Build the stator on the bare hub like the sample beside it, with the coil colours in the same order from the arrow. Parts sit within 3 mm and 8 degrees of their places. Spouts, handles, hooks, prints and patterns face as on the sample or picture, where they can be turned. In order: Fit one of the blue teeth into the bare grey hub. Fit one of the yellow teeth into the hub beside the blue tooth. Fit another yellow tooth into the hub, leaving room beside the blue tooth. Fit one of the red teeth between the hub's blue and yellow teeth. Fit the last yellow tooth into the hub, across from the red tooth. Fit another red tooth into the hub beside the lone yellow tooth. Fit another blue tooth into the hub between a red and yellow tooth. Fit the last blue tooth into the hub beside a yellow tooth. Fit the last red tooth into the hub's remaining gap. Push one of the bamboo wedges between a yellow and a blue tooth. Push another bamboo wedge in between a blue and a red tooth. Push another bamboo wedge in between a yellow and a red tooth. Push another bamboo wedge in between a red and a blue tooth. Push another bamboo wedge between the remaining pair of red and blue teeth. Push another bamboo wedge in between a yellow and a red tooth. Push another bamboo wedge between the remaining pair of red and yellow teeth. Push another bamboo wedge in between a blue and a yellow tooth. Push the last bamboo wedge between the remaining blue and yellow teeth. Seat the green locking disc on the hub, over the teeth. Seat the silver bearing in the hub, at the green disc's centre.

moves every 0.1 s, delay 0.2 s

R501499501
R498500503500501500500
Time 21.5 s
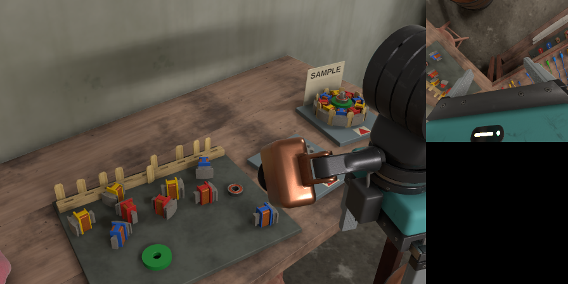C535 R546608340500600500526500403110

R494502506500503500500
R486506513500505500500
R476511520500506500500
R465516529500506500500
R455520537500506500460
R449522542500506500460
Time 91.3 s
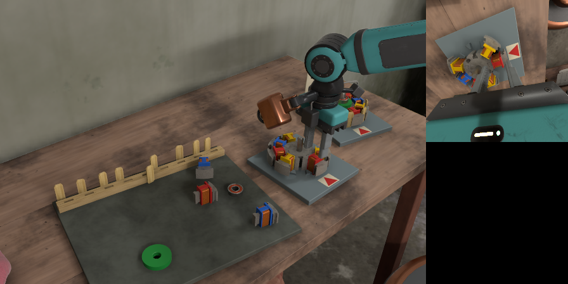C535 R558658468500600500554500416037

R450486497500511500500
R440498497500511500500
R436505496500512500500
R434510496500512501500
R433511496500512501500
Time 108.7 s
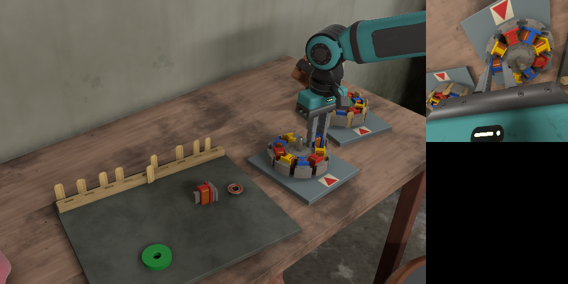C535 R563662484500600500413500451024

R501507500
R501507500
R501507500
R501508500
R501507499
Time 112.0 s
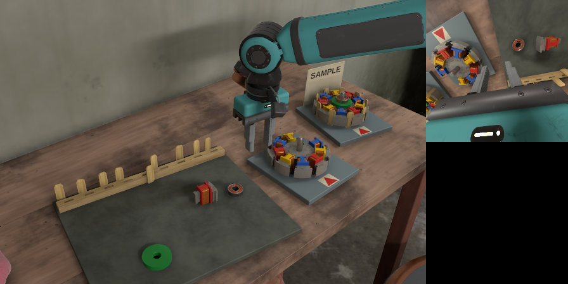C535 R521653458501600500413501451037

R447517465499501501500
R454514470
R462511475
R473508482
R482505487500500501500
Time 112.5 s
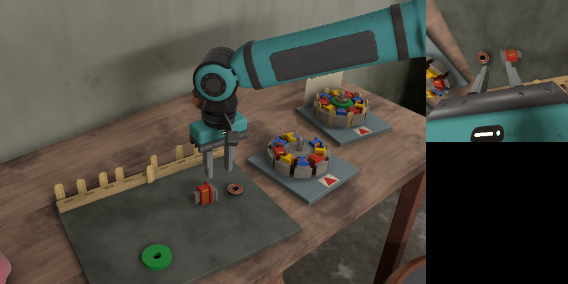C535 R500660445501600500413500451037

R491502493
R496500496
hold
hold
hold
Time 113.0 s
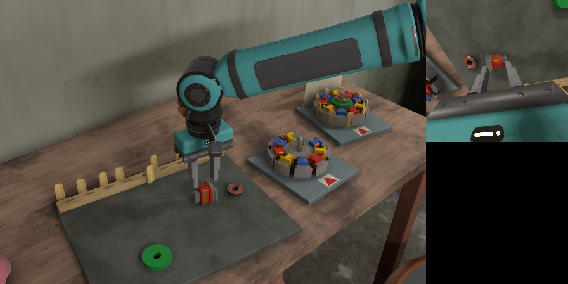C535 R495662442500600500413500451037

R501504499500499500500
R501510499
R501513499500498500500
R501513500
R502508500
hold
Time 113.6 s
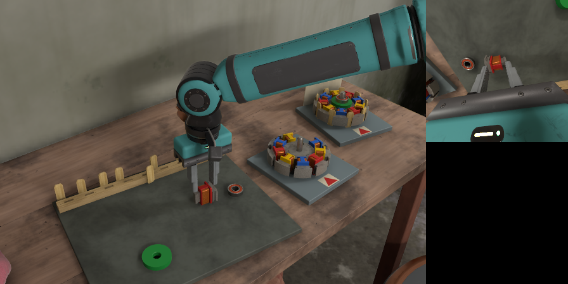C535 R495665441500600500414500450037

hold
R501499499
R501499499500500500463
hold
hold
hold
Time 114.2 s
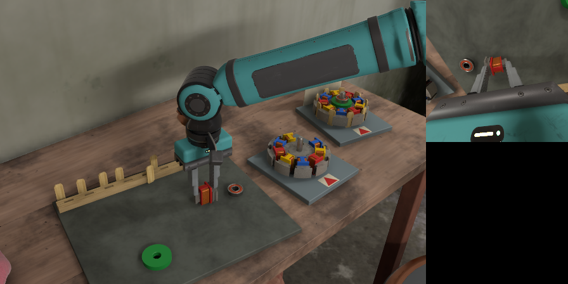C535 R495667442500600500414500450024

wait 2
R501496499
R501492499
R504485502500498500500
R510478507500494500500
R521474516500491500500
R533471524500489500500
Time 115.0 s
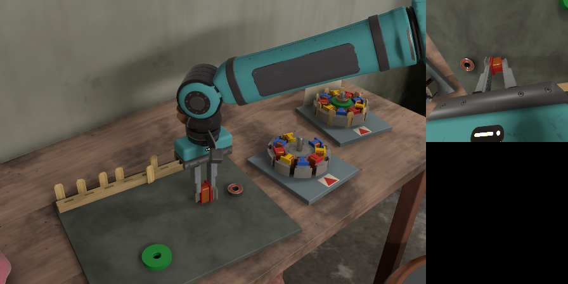C535 R496664442500600500415500448024

R543471532500489500500
R549471537501488500500
R552474540501488500500
R554476541501488500500
R555477542500488500500
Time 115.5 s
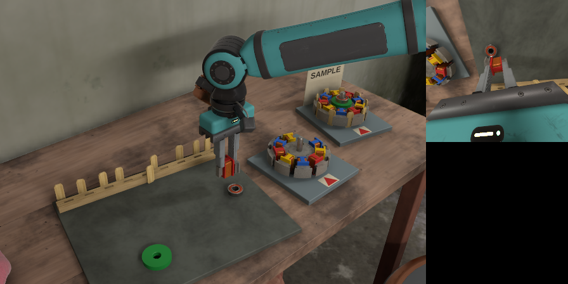C535 R511654454500600500424500435024

R556478542500488500500
R555479542500488500500
R555479542501488500500
R555480542501488500500
R554481541501488500500
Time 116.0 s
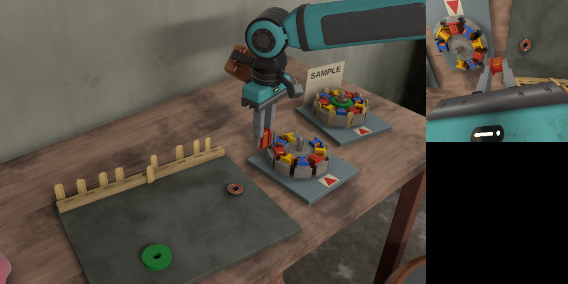C535 R532646471500600499435499424024

R550485538500488500500
R544492533500488500500
R536505527500488499500
R528520521501488499500
R520531515501488499500
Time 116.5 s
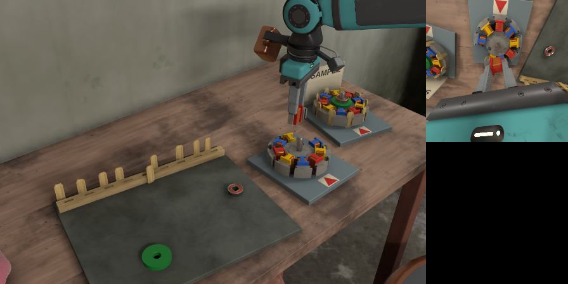C535 R551642485499600499449499414024

R513535509501488500500
R508531504500489500500
R504523501500492500500
R502514500500495500500
hold
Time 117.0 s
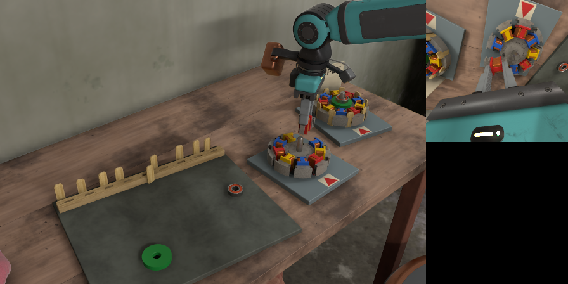C535 R556654489500600500463500407024

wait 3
R501498500
R501500500
R501502500
R501503500
R501504500
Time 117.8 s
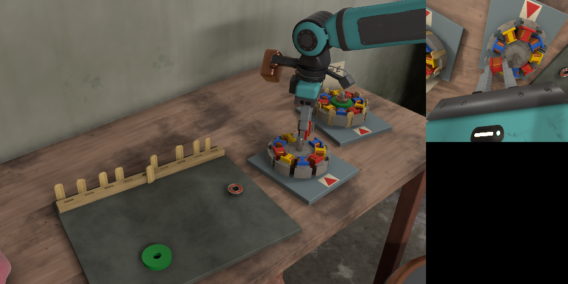C535 R556657489500600500464500407024

R502505500
R502506499
R502506499
R501505499
R501505499
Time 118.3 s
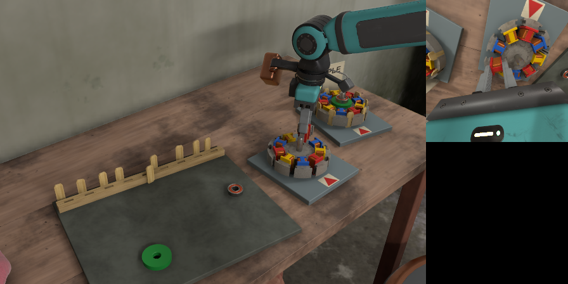C535 R556659489500600500464500407024

R501505500
R501506500
R501507500
R500507500
R500507500
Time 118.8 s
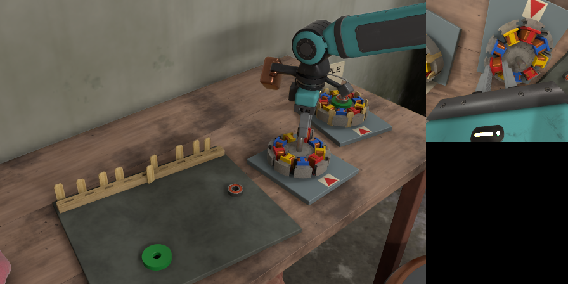C535 R557662489500600499464500407024

R501507500
R501507500
R501507500
R501507500
R501507500
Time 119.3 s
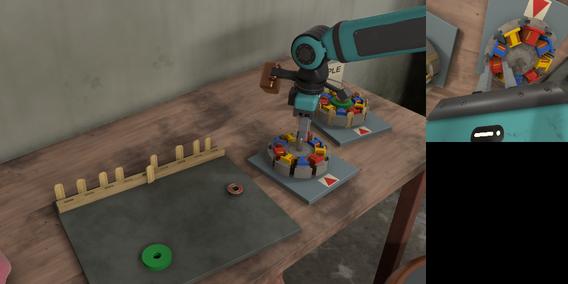C535 R556665489500600499465500407024

R501506500
hold
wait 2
R501502500
R501500500500500500513
R501499500
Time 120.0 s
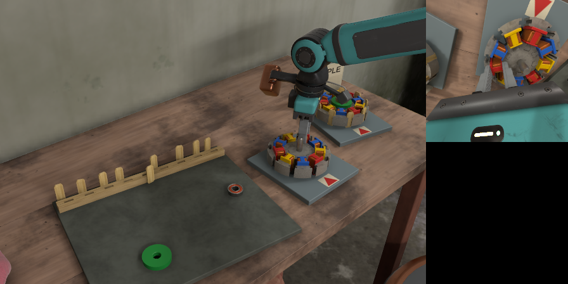C535 R556666489500600500464500407024

hold
hold
R501497499
R501493499
R500486499500499501500
R498474498500497501500
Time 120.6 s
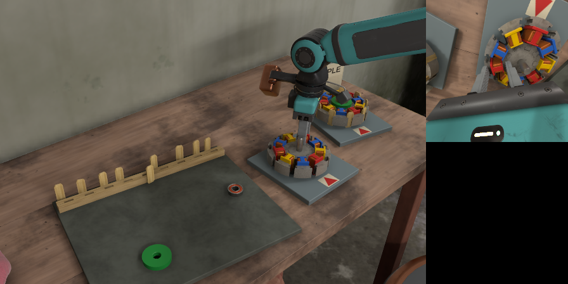C535 R556666489500600500464500407037

R493462497500494500500
R480456492500492500500
R466457488500490500478
R451464482500490500500
R440473479500489500500
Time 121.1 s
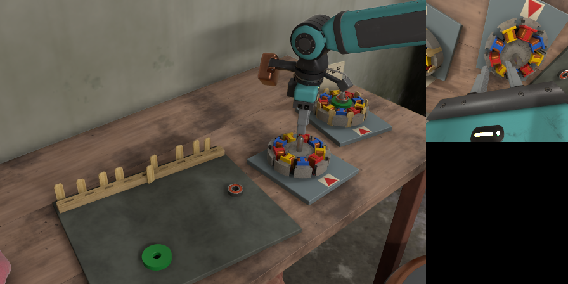C535 R553655488500600500470500405037

R434482476500489500500
R430489475500489501500
R430495474500489501500
R429499474500489501500
R429502474500489501500
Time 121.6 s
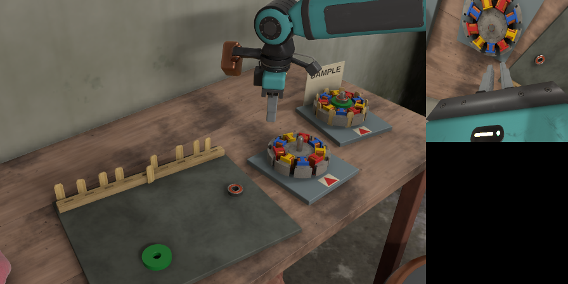C535 R529646480500600500485500401015

R429504474500489500500
R430506475499489500500
R430508475499489500500
R430509475499489501500
R430509474500490501500
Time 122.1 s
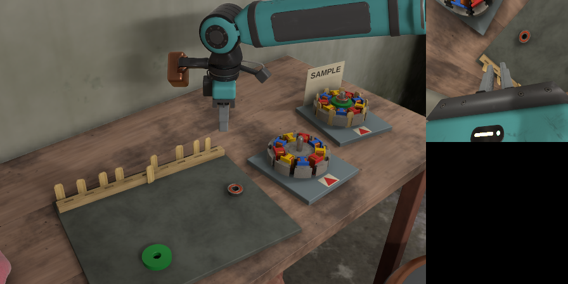C535 R500648470501600500500500400015

R430509474500490501500
R430509474500489501500
R430510475500489501500
R430510475500489501500
R430510475500489501500
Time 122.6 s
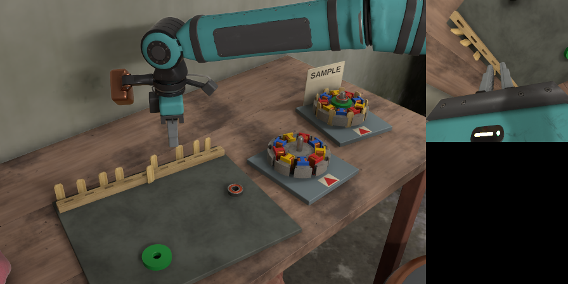C535 R472652461500600500515500401015

R430509475500489501500
R430510475500489500500
R431510475500489500500
R432510476500489500500
R436509477500489501500
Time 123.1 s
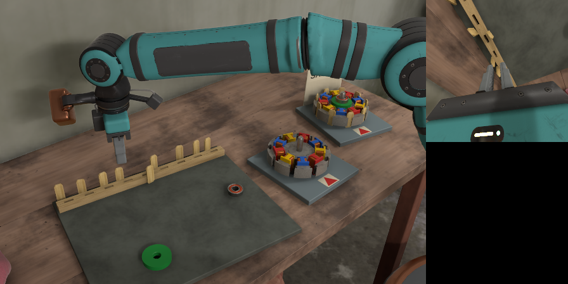C535 R444656451500600500529500404015

R445507480499489501500
R455506483499489501500
R468503488500489501500
R478502491500490500500
R488500494500493500500
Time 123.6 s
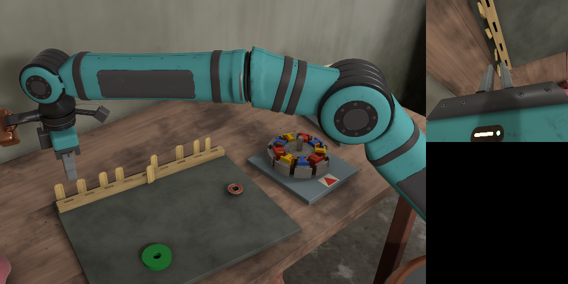C535 R421660444500600500544500410015

hold
hold
hold
hold
hold
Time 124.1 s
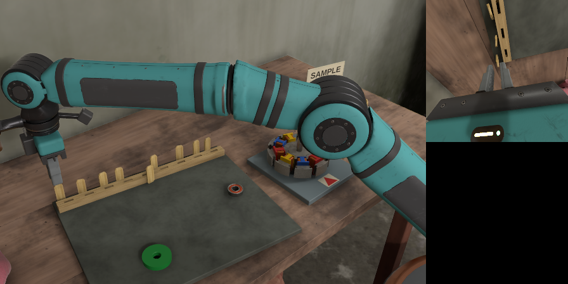C535 R416660442500600500550500414015

R501500500500494501500
R501502500500489501500
R501507500500489500500
R501512500
R501515500
R501514500
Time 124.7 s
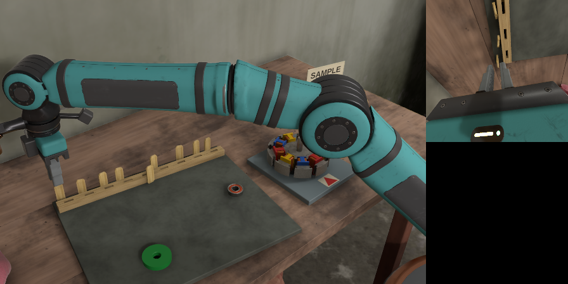C535 R416662442500600500559500419015

R502508499
R502504499
hold
hold
hold
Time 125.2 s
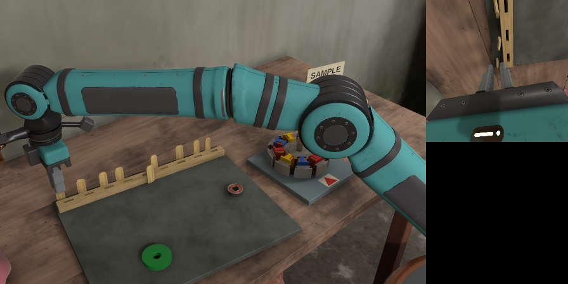C535 R417667442500600500559500419015

R501498500500500501485
hold
hold
hold
hold
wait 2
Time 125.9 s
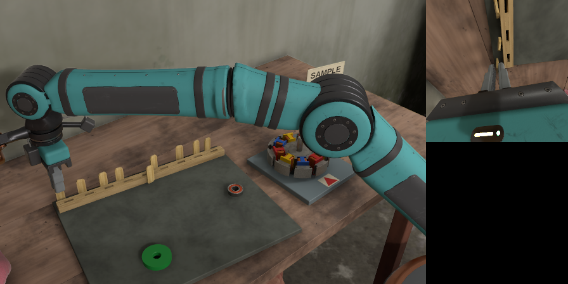C535 R417667442500600500559500419003

hold
R501496499
R501491499
R501481499
R501468499
R504459500500502500500
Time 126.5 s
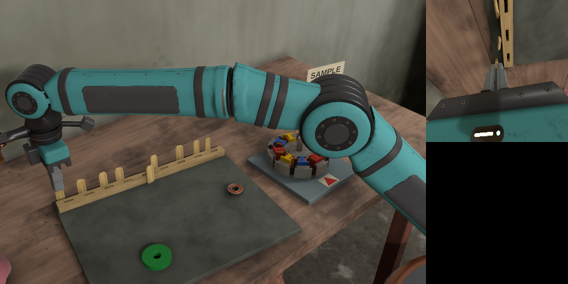C535 R416665442500600500559500419003

R509454501500505500500
R521456503500509500500
R537461505500511500500
R552469507500513500500
R563475508500513500500
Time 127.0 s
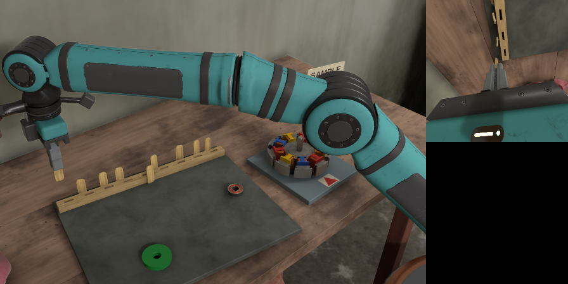C535 R421650443500600500553500415003

R569483510500513500500
R572490510500513500500
R573494511501513499500
R573497510501513499500
R573499510501513499500
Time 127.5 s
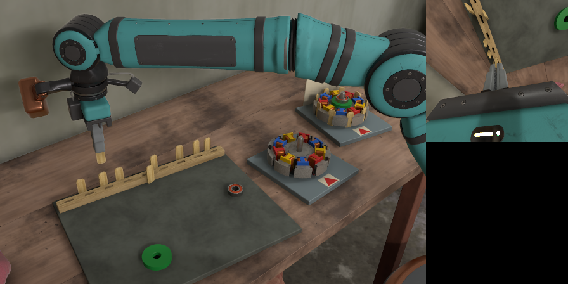C535 R447643447499600500537500407003

R573501510500513500500
R573502510500513500500
R573503510500513500500
R573504511500513500500
R573504511500513500500
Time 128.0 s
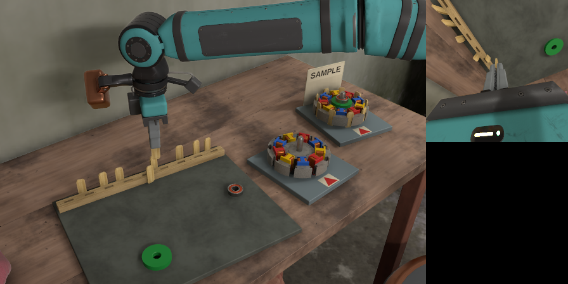C535 R475644451500600500520500402003

R573504510500513500500
R573504510500513500500
R573505510500513499500
R573506510500513499500
R573507511500514499500
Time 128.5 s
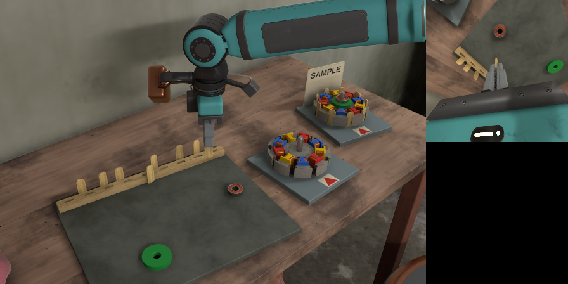C535 R503646455499600500502500400003

R572508510501513500500
R570509510501513500500
R567511509501513500500
R560513509500513499500
R550514507500513499500
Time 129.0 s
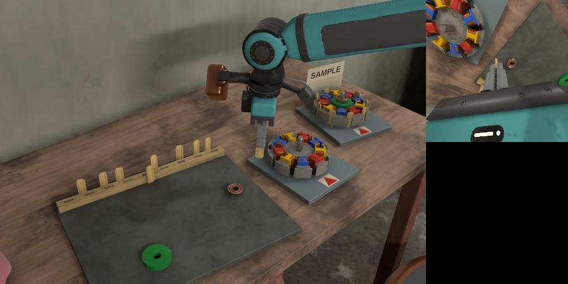C535 R531650459499600500484500401003

R537513505500513499500
R524512503500512500500
R513509501500510500500
hold
hold
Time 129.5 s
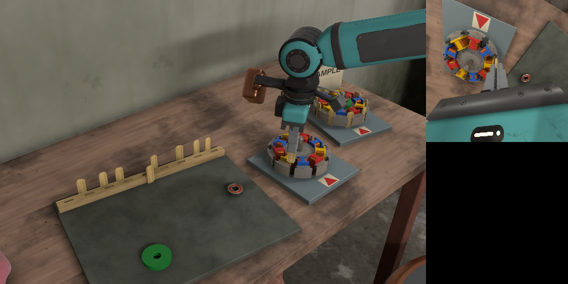C535 R545656461500600500467500406003

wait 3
R501500500
R501502500
R501504500
R501505500
R501506500
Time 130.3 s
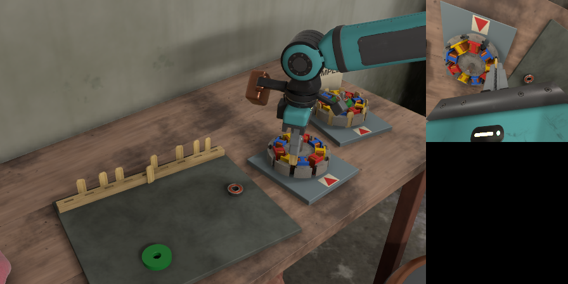C535 R546657461500600500465500406003

R501506500
R501506499
R501507499
R501508499
R501509500
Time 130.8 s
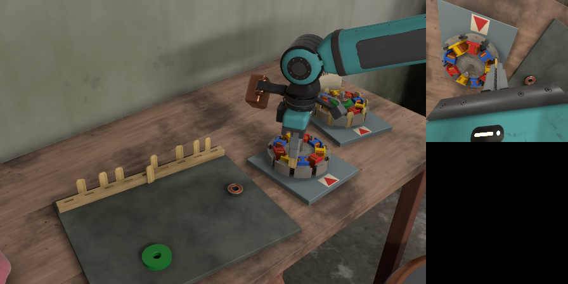C535 R546659462500600500465500406003

R501508500
R500508500
R500508500
R500508500
hold
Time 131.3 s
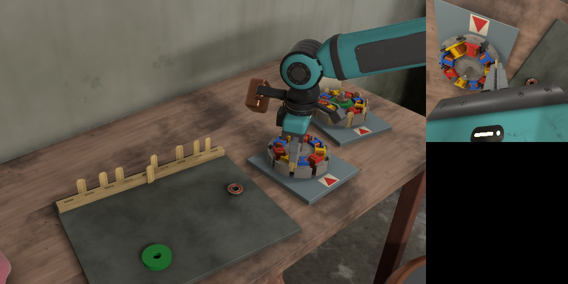C535 R546662461500600499465500406002

hold
R501503500
hold
hold
hold
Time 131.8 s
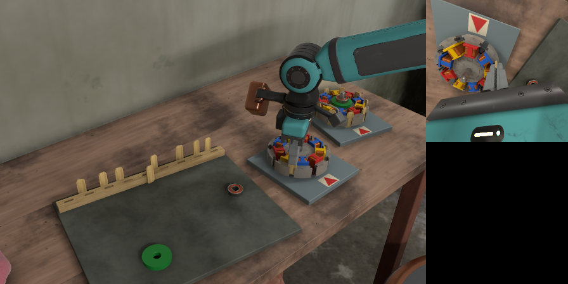C535 R546664461500600500465500406002

R500500500
R500499500501500500512
hold
R501498499
hold
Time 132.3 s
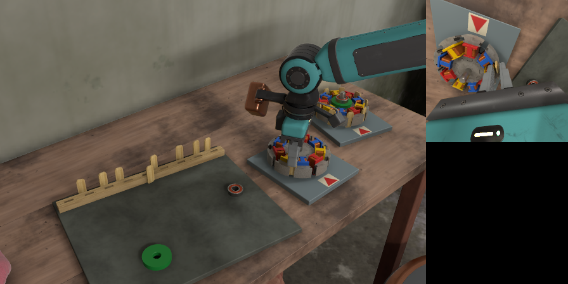C535 R546664462500600500465500406014

R502497499
R501492500
R501487500
R501483500
R501483499
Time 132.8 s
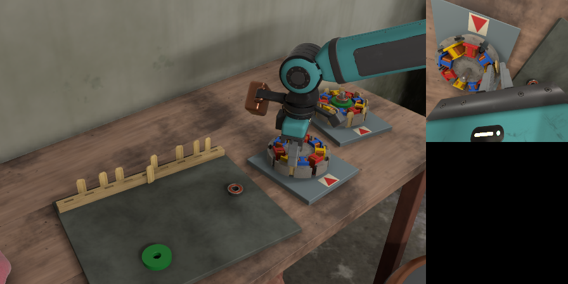C535 R546662462500600500465500406014

R500488496
R499493492
R499499491
R499502493
R500506496
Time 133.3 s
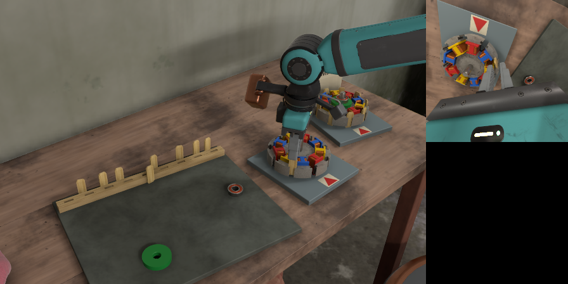C535 R545658460500600500465500406014

R500509498
R501510499
R501511499
R501512499
R500513500
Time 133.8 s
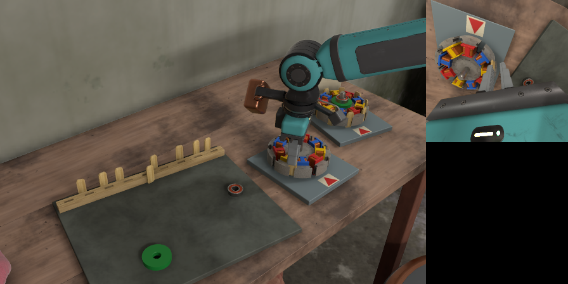C535 R545661459500600500465500406015

hold
R501508500
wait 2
R501503500
R500498500
R499493500499498501500
R495488499499496501500
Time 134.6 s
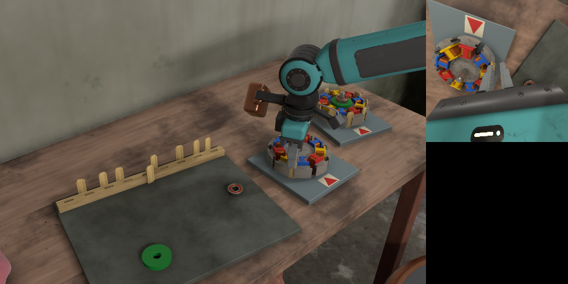C535 R545663459500600501465501406015

R485483498499494501500
R471481496500493500500
R454483494500492500500
R441487492500491500500
R433491491500491500500
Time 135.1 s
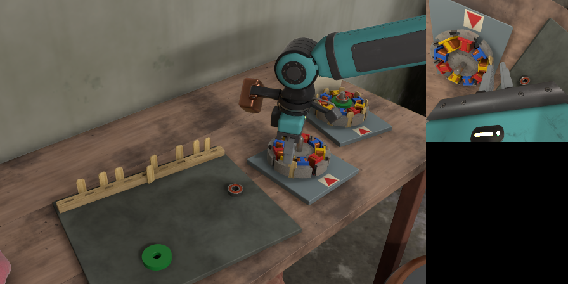C535 R539658459500600500471500404014

R430494491500490501500
R429496491500490501500
R429498491500491501500
R428500490500491500500
R428501490500491500500
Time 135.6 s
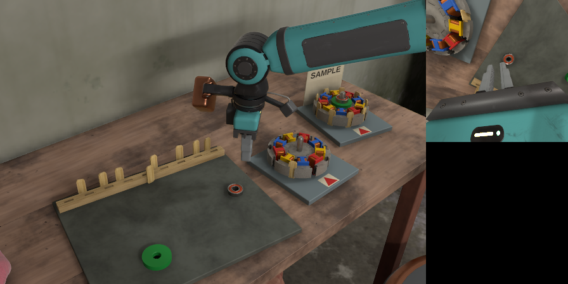C535 R513655456500600500483500401014

R428502490500491501500
R429502491500491501500
R429502491500491501500
R428503491500491501500
R428503491500490500500
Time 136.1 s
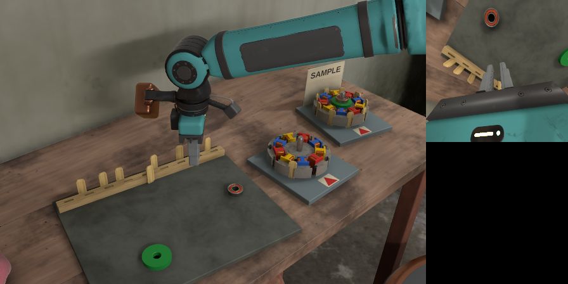C535 R484656452500600500496500400014

R428504491500490500500
R429504491500490501500
R430504491499491501500
R432504491499491501500
R436503492500491501500
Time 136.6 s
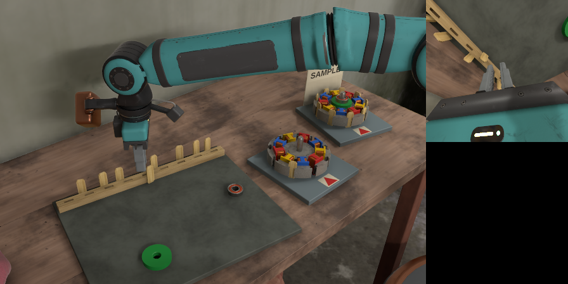C535 R455658449500600500509500400014

R445503493500491500500
R455502494500491501500
R468501495500491500500
R479500497500491501500
R489499498
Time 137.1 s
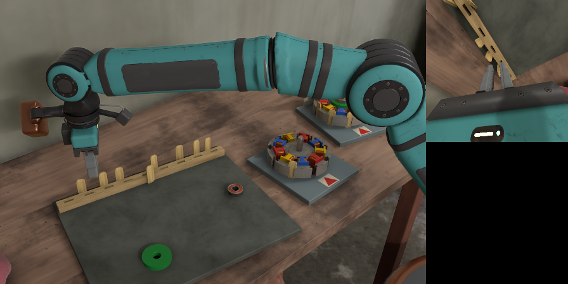C535 R432660447500600500521500402014

hold
hold
R500499499500499500500
hold
hold
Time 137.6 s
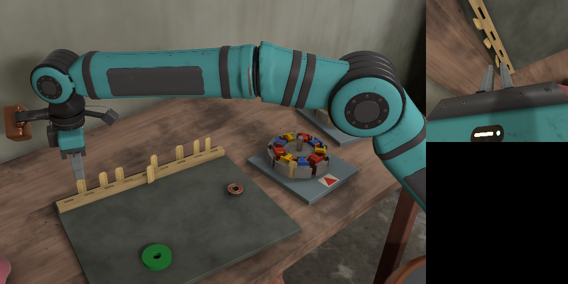C535 R428660446500600500528500404014

hold
R502506500
R502513500
R501517500
R501516499
